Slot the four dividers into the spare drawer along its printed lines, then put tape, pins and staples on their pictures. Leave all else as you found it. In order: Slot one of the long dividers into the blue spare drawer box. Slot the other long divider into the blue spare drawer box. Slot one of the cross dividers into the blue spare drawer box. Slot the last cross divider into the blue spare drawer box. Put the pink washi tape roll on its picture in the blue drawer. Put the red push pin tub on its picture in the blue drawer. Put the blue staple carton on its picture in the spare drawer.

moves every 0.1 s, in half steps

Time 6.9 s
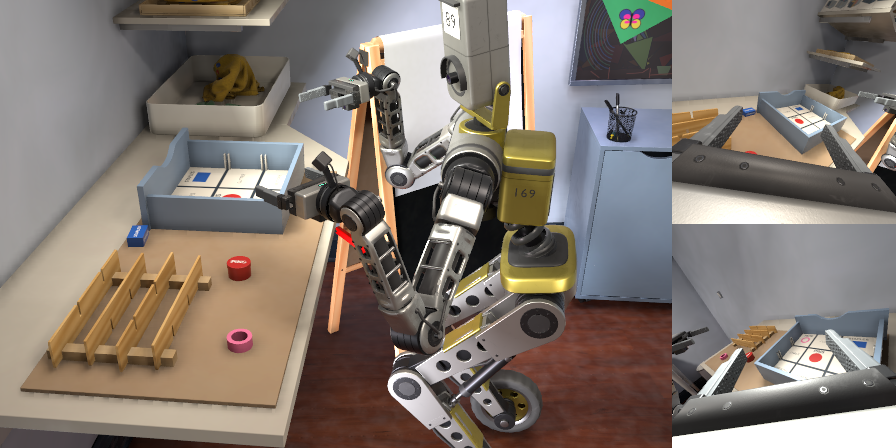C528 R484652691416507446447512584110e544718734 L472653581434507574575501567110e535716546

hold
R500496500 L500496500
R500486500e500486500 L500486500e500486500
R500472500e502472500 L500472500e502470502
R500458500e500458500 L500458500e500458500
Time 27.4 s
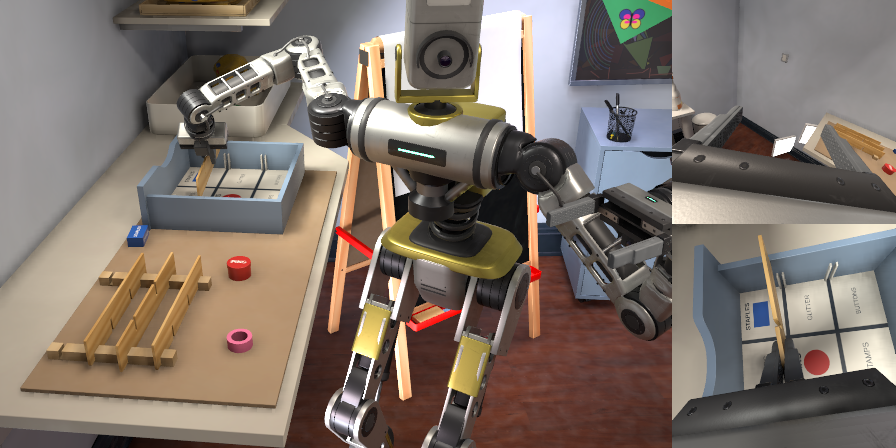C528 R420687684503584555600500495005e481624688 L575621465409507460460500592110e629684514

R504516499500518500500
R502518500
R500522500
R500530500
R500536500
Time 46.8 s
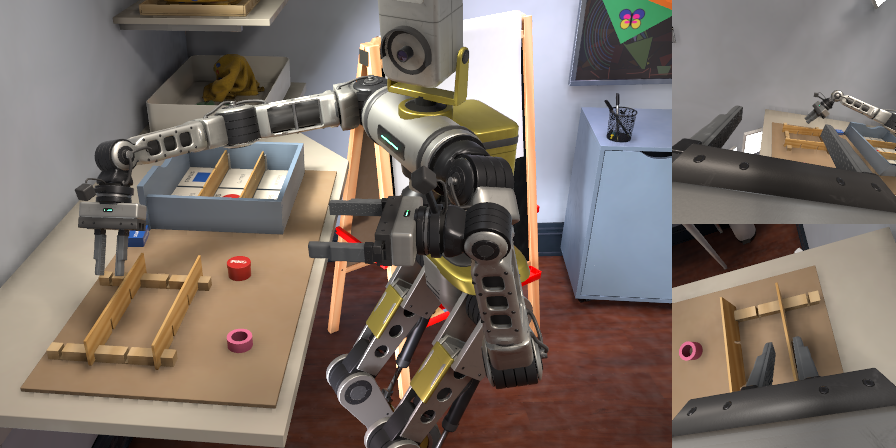C528 R393683546494584446401501511027e446643628 L492621476403507522522501597110e564684483

hold
hold
hold
hold
R499522504
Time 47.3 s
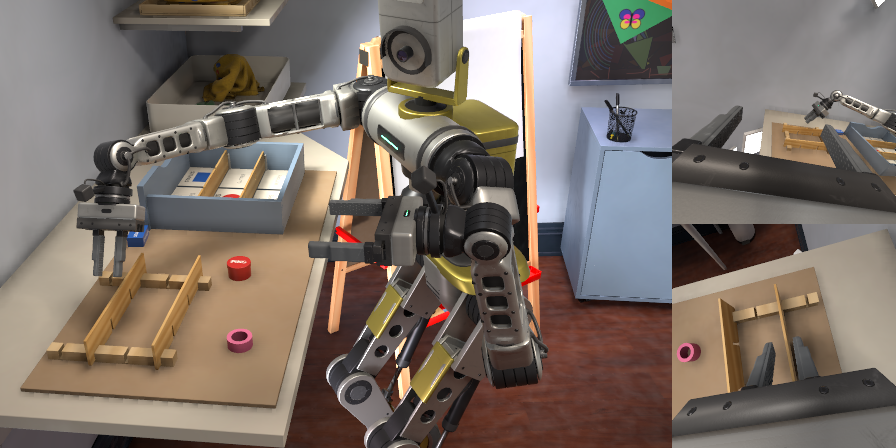C528 R392683546494584446401500512027e446643627 L492621476403507522522501597110e564684483

R501544506
R501562508
R501564506498500502500
R501562504
R500554502
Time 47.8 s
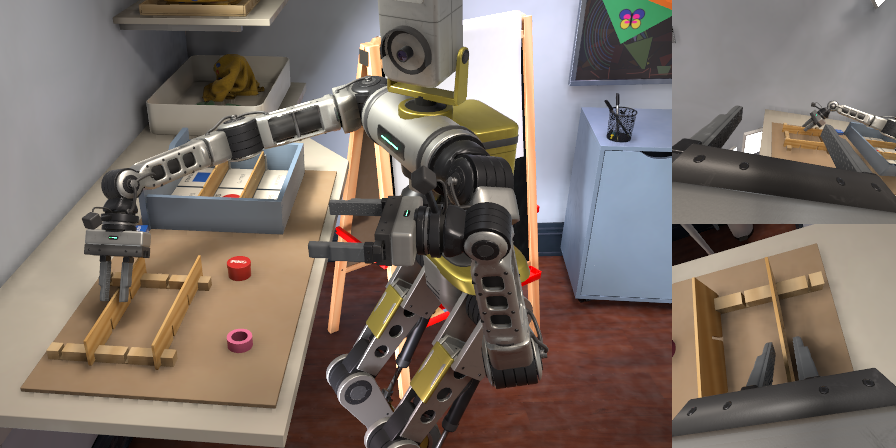C528 R392699547493583445401500512027e447651629 L492621476403507522522501597110e564684483

R500540500
R500524498
R500512500
hold
hold
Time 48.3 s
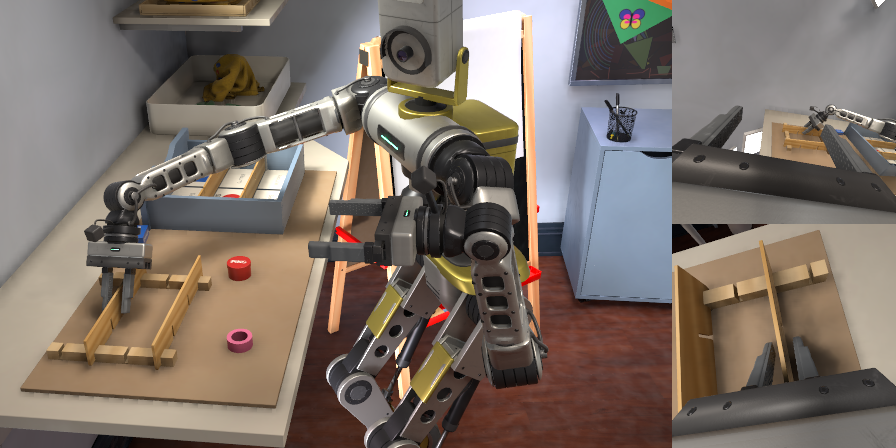C528 R393704547493583445401500512027e448653628 L492621476403507522522501597110e564684483

R500498500500500500474
hold
hold
hold
hold
R500490500
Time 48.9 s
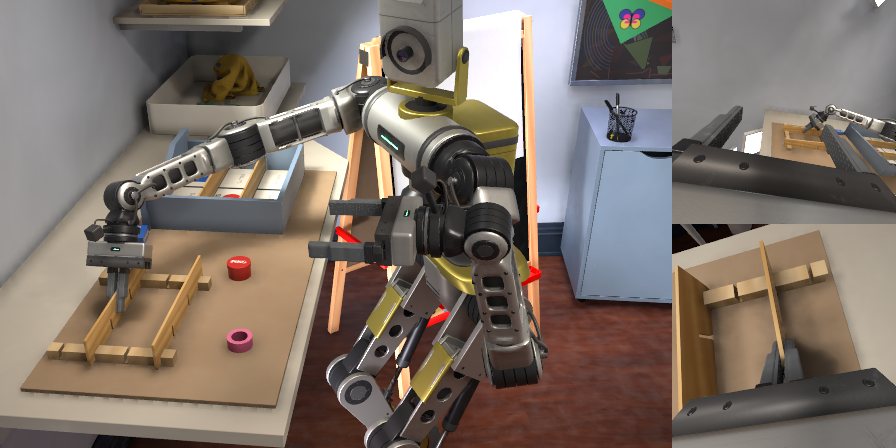C528 R393704547493583445401500512005e448653628 L492621476403507522522500597110e564684483

R500478500
R500458500
R500442500
R500432500
R500438500
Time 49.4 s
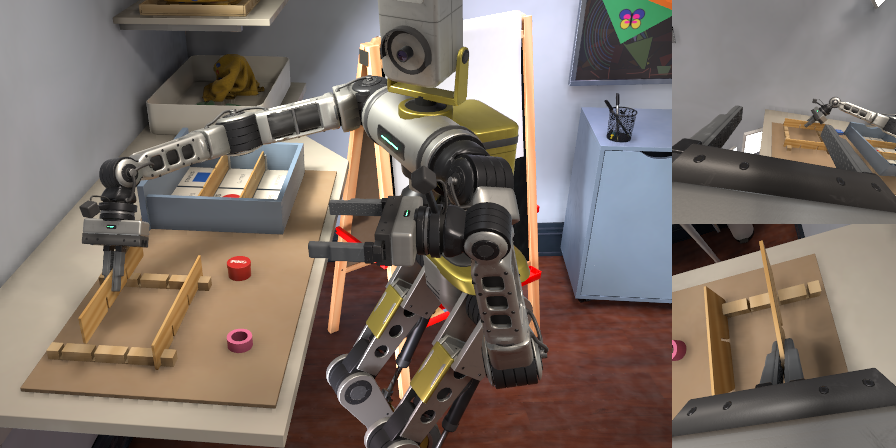C528 R393690547493583445401500512005e446648629 L492621476403507522522501597110e564684483

R500454500
R500470500
R500486500
hold
hold
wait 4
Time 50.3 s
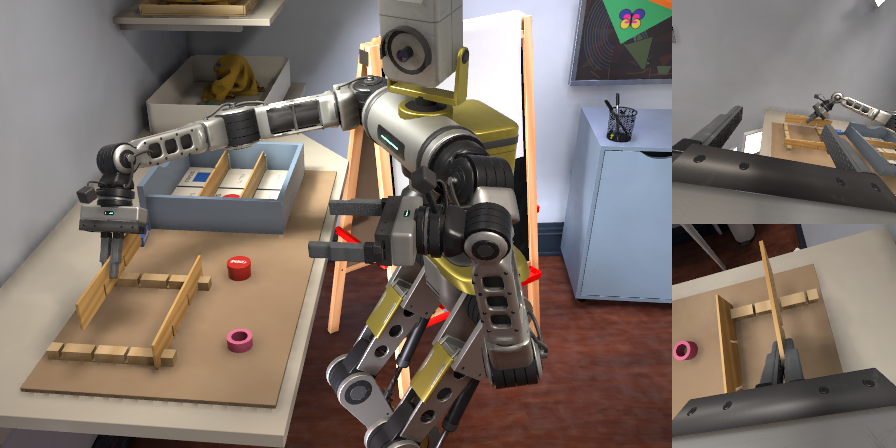C528 R392685547493583445401500512005e446644630 L492621476403507522522500597110e564684483

hold
R504494513500504500500
R509486530500512500500
R516472561500522500500
R525462583500530500500
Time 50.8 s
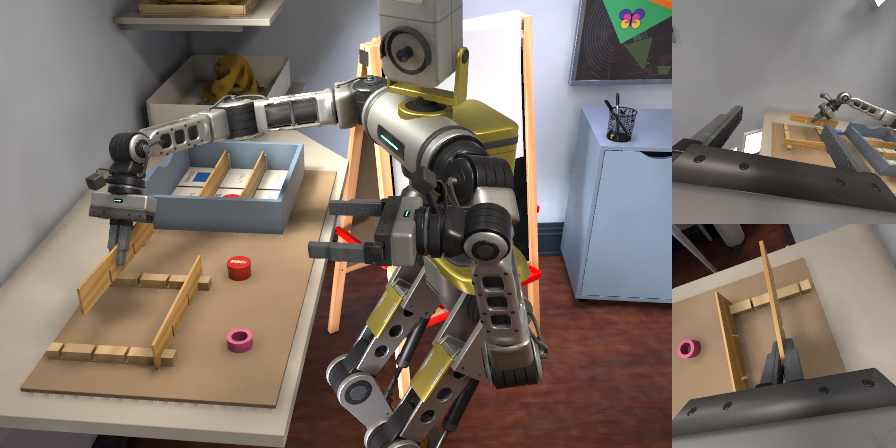C528 R395681556486583446403499523005e444644641 L492621476403507522522500597110e564684483

R528456600500534498500
R530456604500538498500
R531462608500538498500
R532470613500538498500
R532480615500540498500
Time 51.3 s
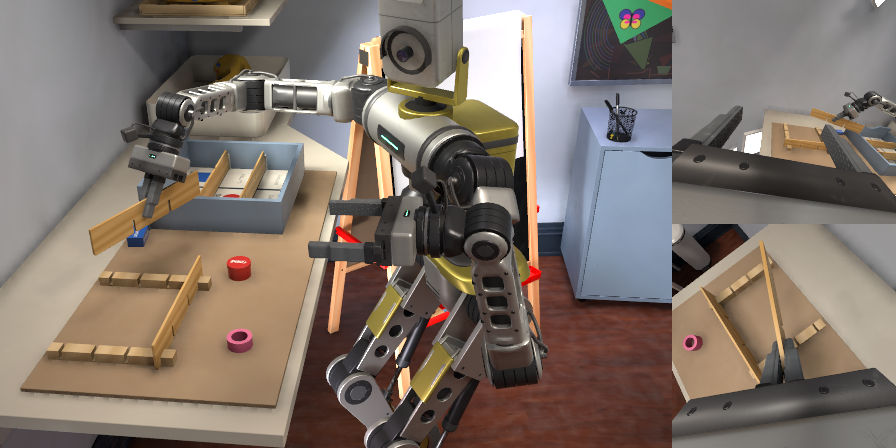C528 R404671585469583454417500556005e449640672 L492621476403507522522500597110e564684483

R534490617502540500500
R534498617502540500500
R535502619500540498500
R535504619500538498500
R535504621500538498500
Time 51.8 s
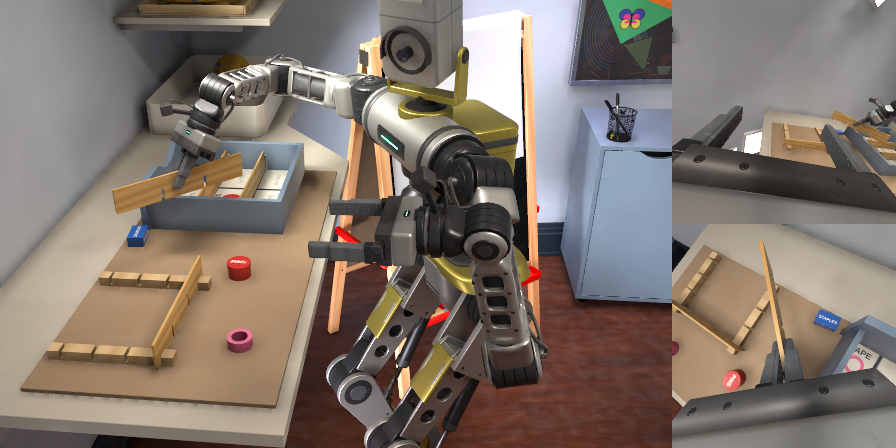C528 R413671617455583468442500582005e465638697 L492621476403507522522500597110e564684483

R535502621502540500500
R535502621502540500500
R535504619500540498500
R534506617500538498500
R532510602500536498500
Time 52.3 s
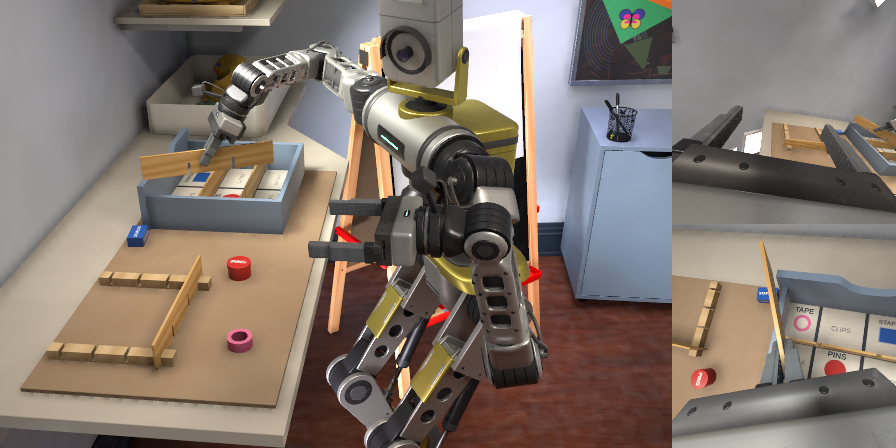C528 R423672649447584486475500597005e491635714 L492621476403507522522501597110e564684483

R525518583500532500500
R515532555502526500500
R507540532502520500500
R502536512500514500500
R501526504
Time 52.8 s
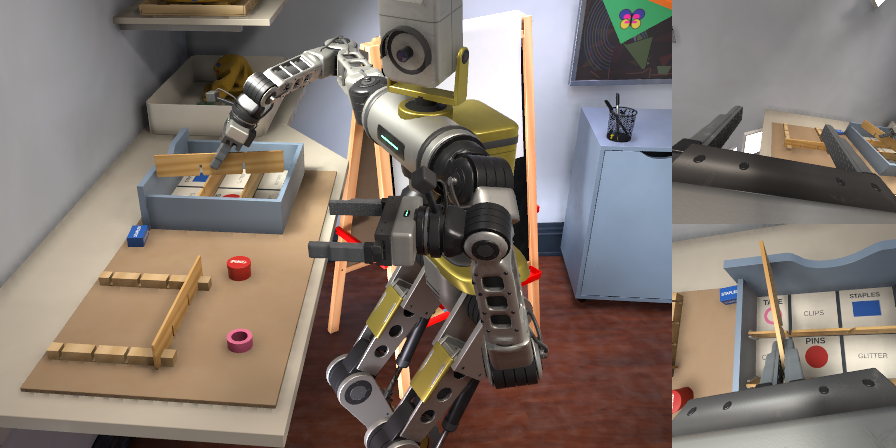C528 R426680659445583497495500600005e501633717 L492621476403507522522501597110e564684483

R500512500500502500500
R500504500
hold
R500500500
R500502500
R496512499500502498500
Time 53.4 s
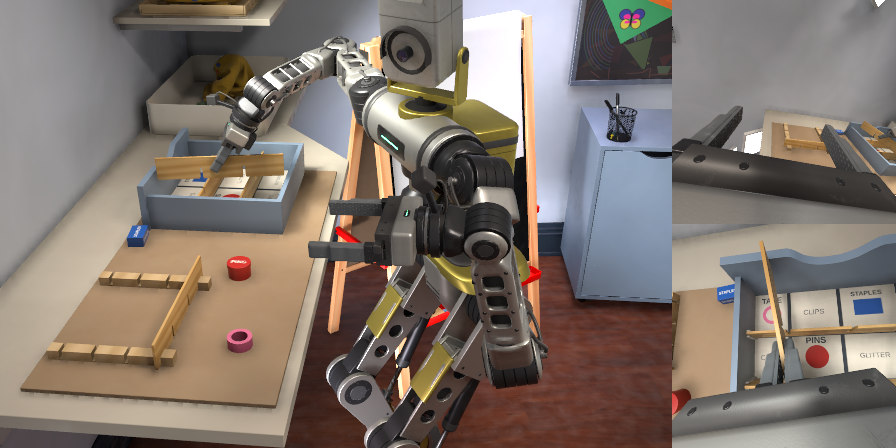C528 R426682659445584498495500600005e501633717 L492621476403507522522501597110e564684483

R496524499498504498500
R496524501498512500500
R499518504500520500500
R502514502502520500500
R500514502500516500500
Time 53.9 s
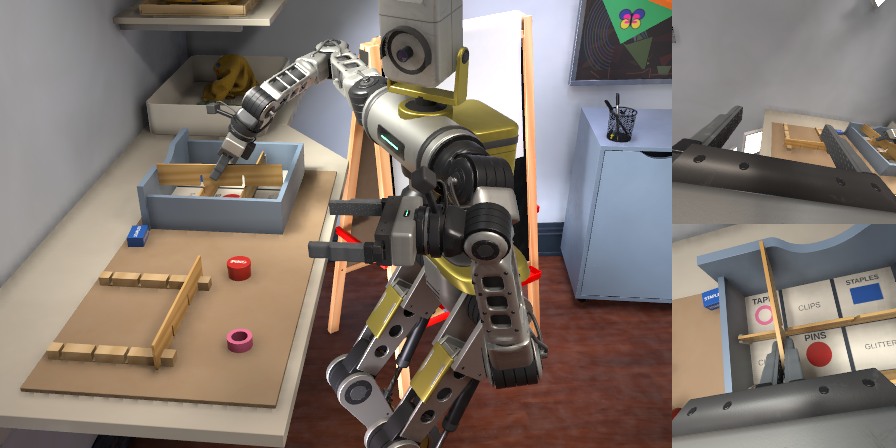C528 R425687660446584504508500600005e497634716 L492621476403507522522500597110e564684483

R500516500500510500500
R500522502
R500532500
R500538500
R500542500
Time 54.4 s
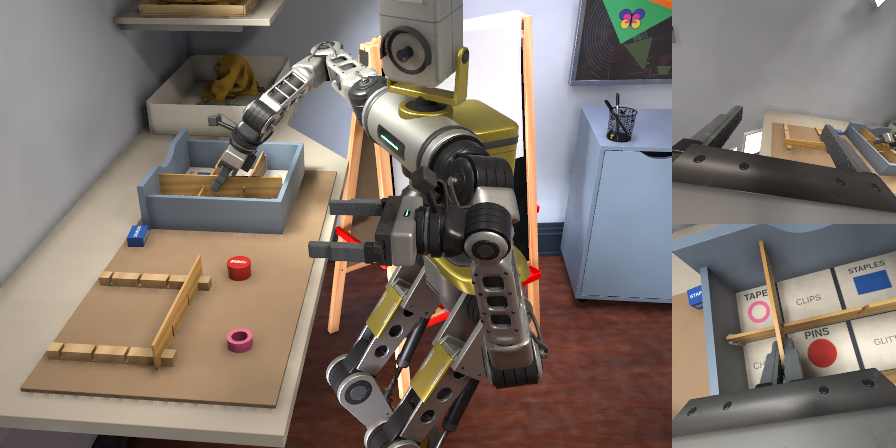C528 R425696660446584507512500599005e494634715 L492621476403507522522501597110e564684483

R500544500
R500540500
R500530500
R500518500
hold
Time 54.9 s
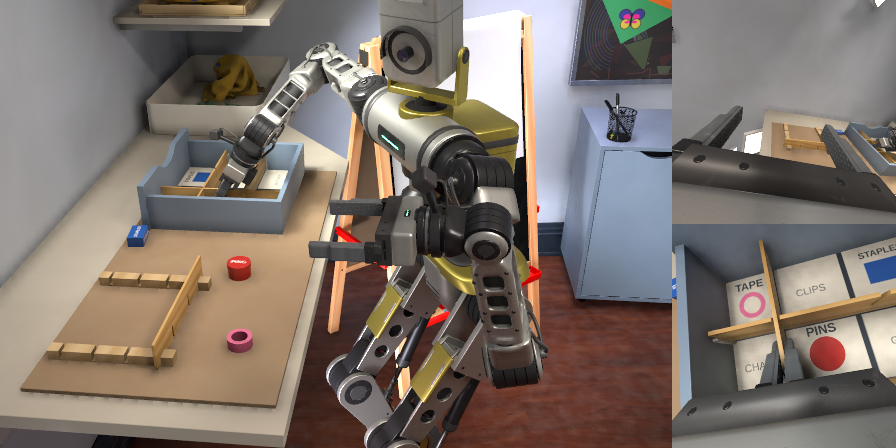C528 R425703660446584507512500599005e492636714 L492621476403507522522501597110e564684483

hold
hold
R500504500500500498518
hold
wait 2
R502490500
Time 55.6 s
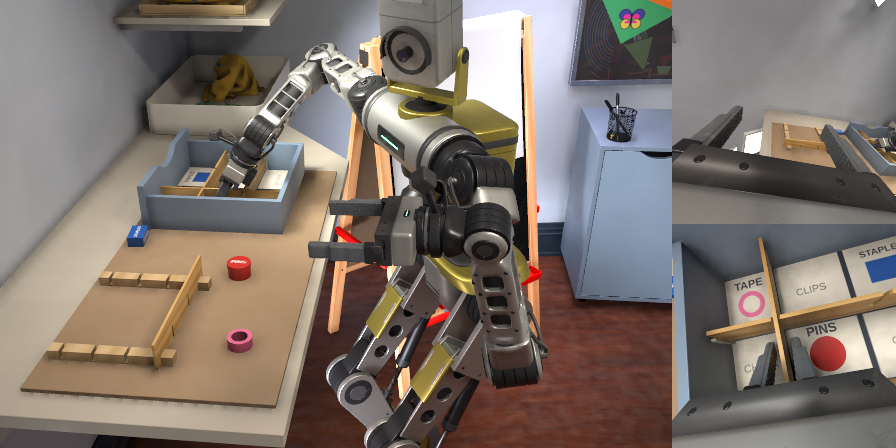C528 R425704660446584507512500599023e492636714 L492621476403507522522500597110e564684483

R500474500
R500448500
R500418500
R500404490500496500500
R498408473498490498500
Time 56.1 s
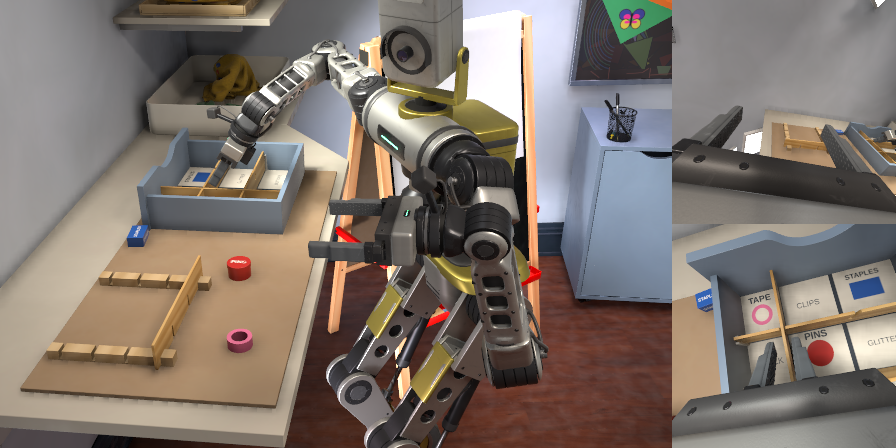C528 R425687659446584506511500599023e495634715 L492621476403507522522501597110e564684483

R496428447499482496504
R495454416501472492500
R495478390502464490500e410514457 Le500498500
R494490375500458490500
R495494369502456490500
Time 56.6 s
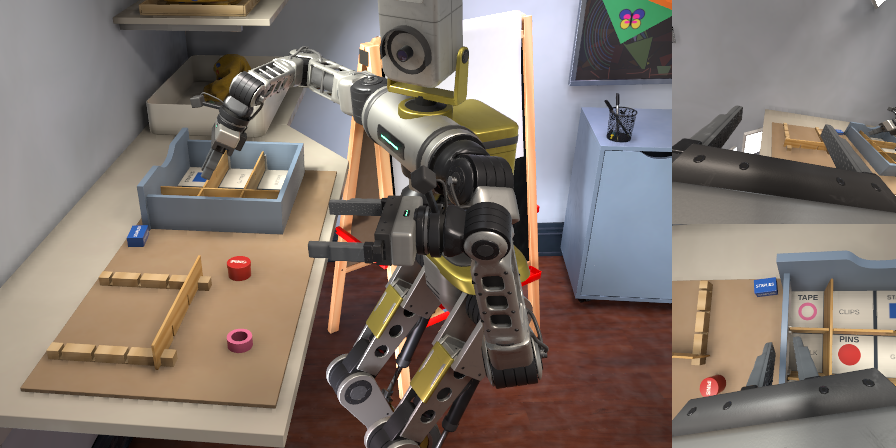C528 R424675635453588492483500599027e477637706 L492621476403507522522501597110e564683483

R497500368502454488500
R497500368504454488500
R497498368504454490500e420498404
R497498370504454490500
R496502372506454491500
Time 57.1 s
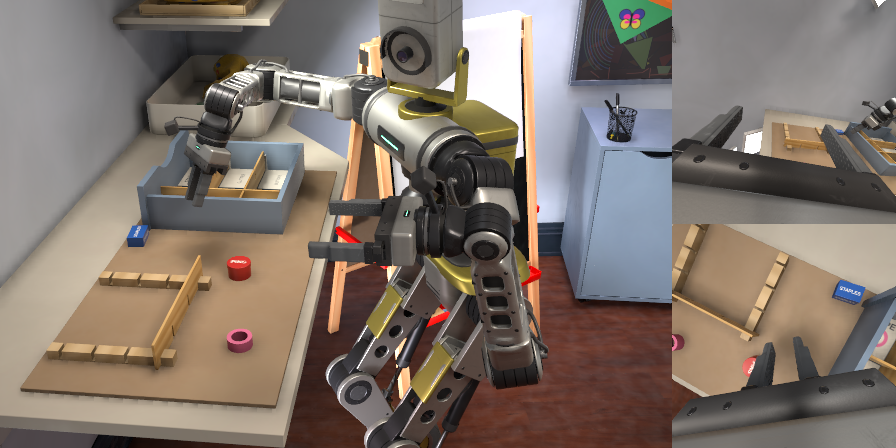C528 R423675603467592479447500585027e453638681 L492621476403507522522501597110e564684483

R496508372508454491500
R496514372507456493500
R498518374507456493500
R496520374507454493500
R496522374509454495500
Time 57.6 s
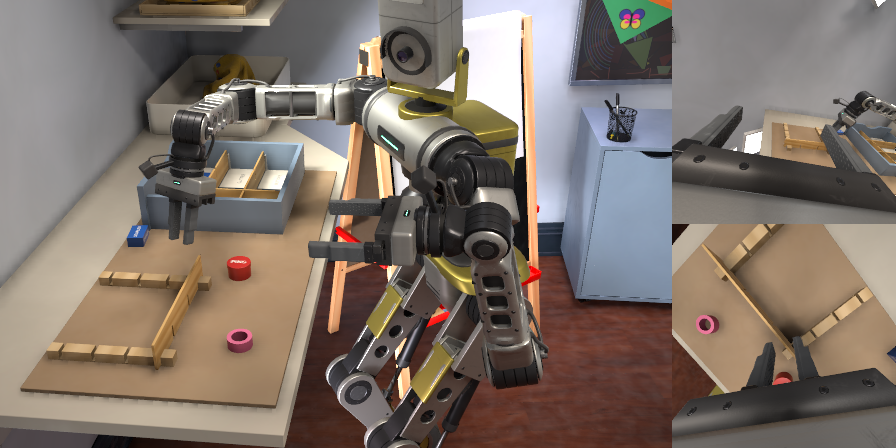C528 R422678569485596476417501555027e444638648 L492621476403507522522501597110e564684483

R496524376509454497500
R494522384509458497500
R493520395509462497500
R495514420506470499500
R496510449504480501500
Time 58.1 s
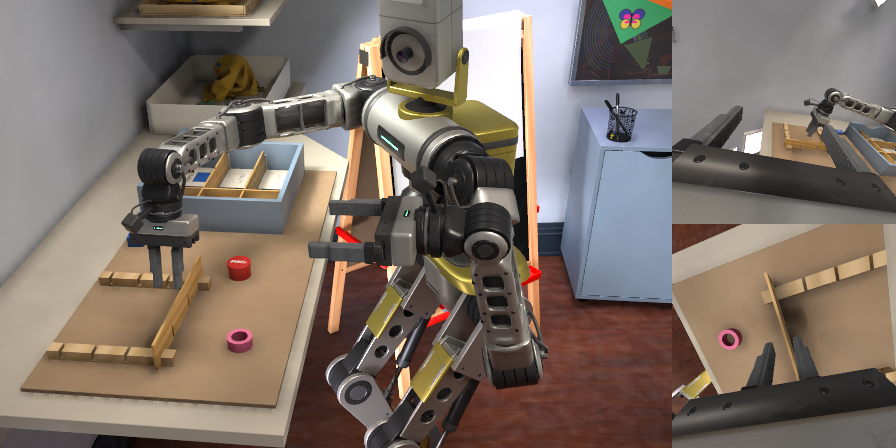C528 R422684536499598482401502516027e451637612 L492621476403507522522500597110e564684483

R496506473502490502500
hold
hold
hold
hold
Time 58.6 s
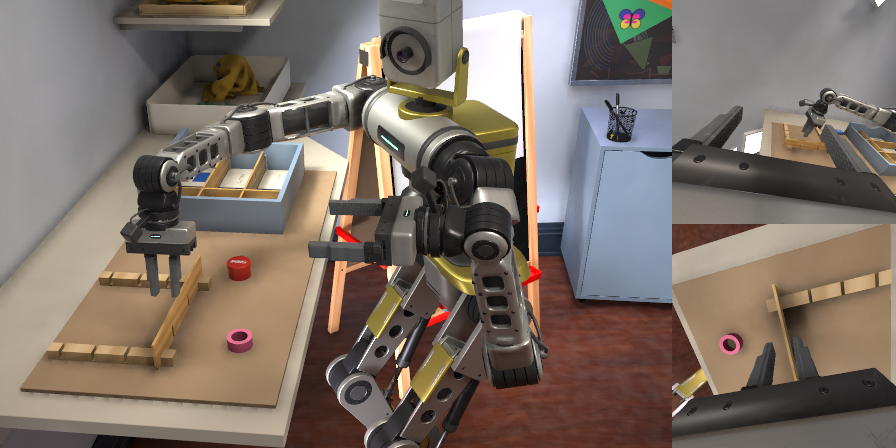C528 R421685532498598483401501512027e454637606 L492621476403507522522501597110e564684483

hold
R500508512
R502518527
R503534545
R507544556
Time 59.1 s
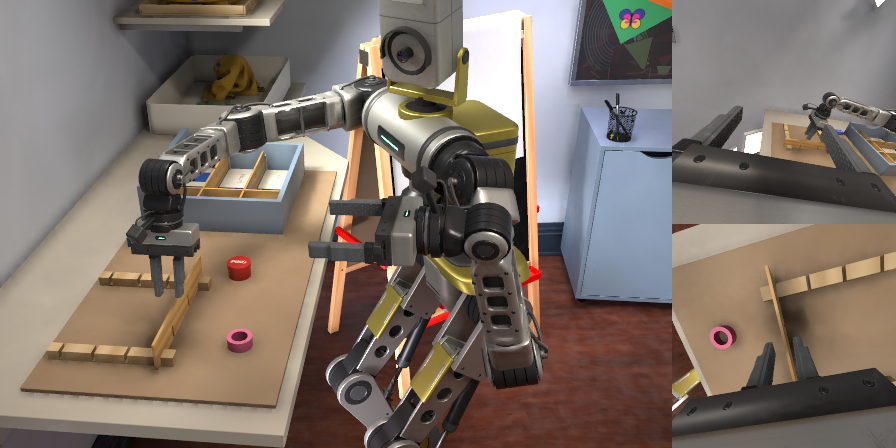C528 R422690540498598483401500512027e450640614 L492621476403507522522500597110e564684483

R506550552
R504552537
R503554519
R503552507
R502540502
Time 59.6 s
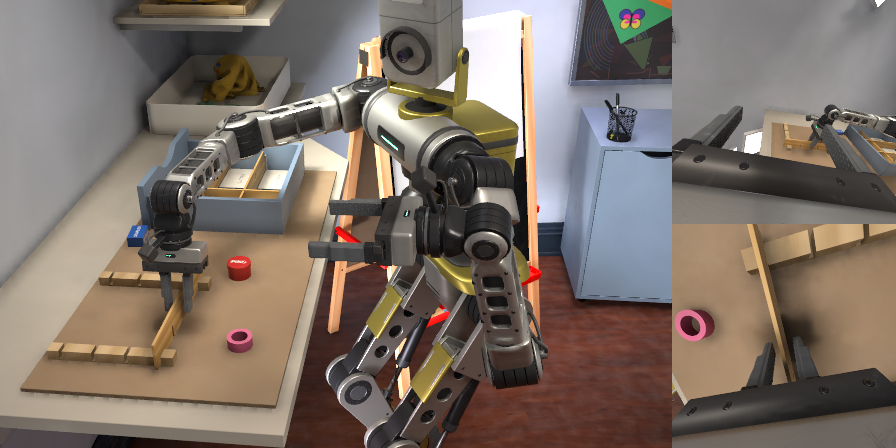C528 R423704546498598483401501512027e447647624 L492621476403507522522500597110e564684483

R500524500
R498510500
hold
R500500500
R500500500500500500474
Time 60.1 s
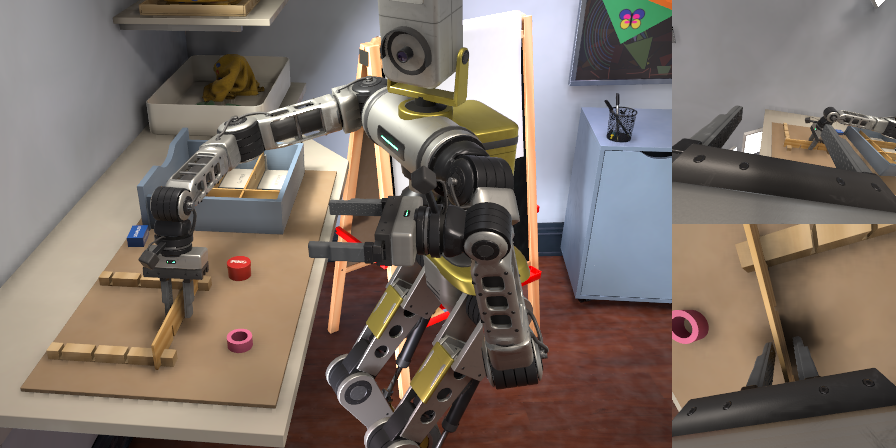C528 R423706546498598483401501512027e448649624 L492621476403507522522501597110e564684483

hold
R500500500
hold
R500498500
R500490500
R500478500
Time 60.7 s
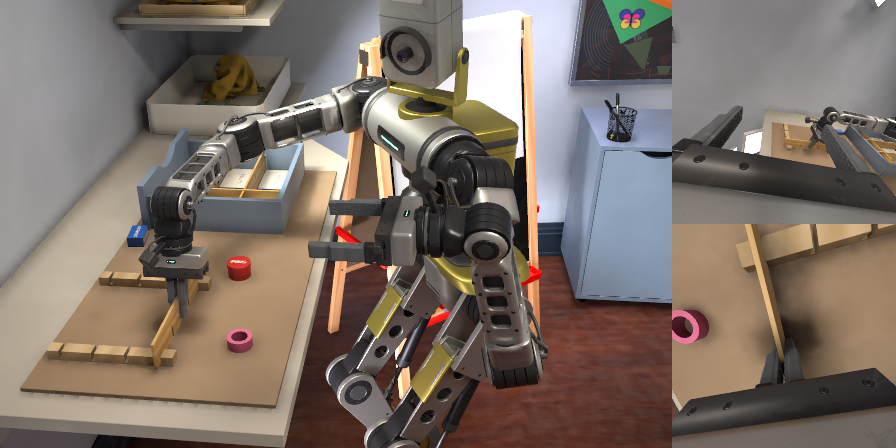C528 R423705546498598483401501512005e448649624 L492621476403507522522500597110e564684483

R500456500
R500438500
R500432500
R500436500
R500452500
